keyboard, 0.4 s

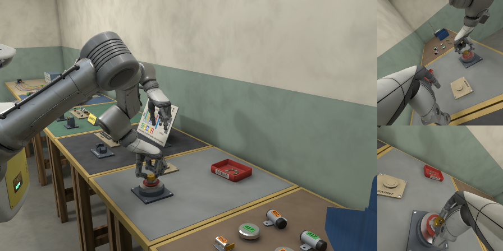R -131 496 1040, 0 100 0, 100 0 7, 11, tips 17 32 122, 18 69 123, 7 48 68, -12 46 60. L -124 398 1328, 2 100 -2, -67 2 74, 45, tips 12 -9 134, 16 -92 135, 7 -47 80, -11 -43 71. Base. Camera 556, 0 29 96, 100 1 0

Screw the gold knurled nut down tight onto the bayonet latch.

R> a1 s1 e8 x11
